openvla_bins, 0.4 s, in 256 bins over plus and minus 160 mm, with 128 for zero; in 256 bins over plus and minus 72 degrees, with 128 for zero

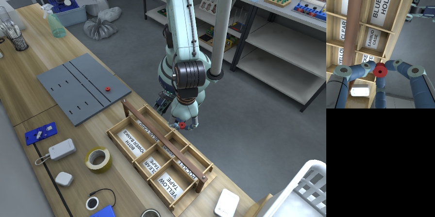R 72 62 736, 0 62 78, 88 -37 30, 20, tips 0 -18 146, 16 8 146, -16 9 146. Base. Camera 810, 0 -63 -78

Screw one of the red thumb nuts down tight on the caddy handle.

162 183 85 128 99 92 10 128 128 128 128 128 128 128 128 128 128 128 128
